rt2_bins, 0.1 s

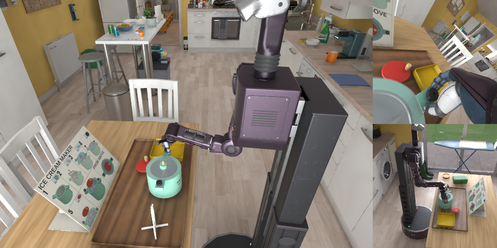R 429 -250 153, 0 0 -100, 50 -87 0, 35, tips 13 15 104, 20 63 105, 5 63 105, -8 34 55, -18 33 50. Base. Camera 164 676 956, 14 -82 -56, -99 -16 -2

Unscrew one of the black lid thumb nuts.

0 128 128 128 128 128 128 158 129 131 128 128 126 128 128 124 128 128 128 128 128 128 128 128 128 128
